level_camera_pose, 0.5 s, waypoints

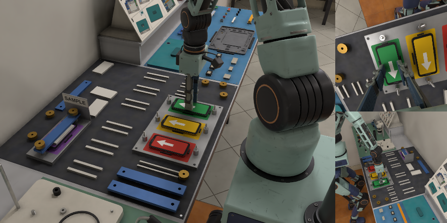R 77 647 886, 0 100 0, -37 0 -93, 35. Base. Camera 1477, 0 62 79, 100 0 0
R519662472500600500463500407035 B500500500

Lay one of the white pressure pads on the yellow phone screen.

R509653475500600500484500401074
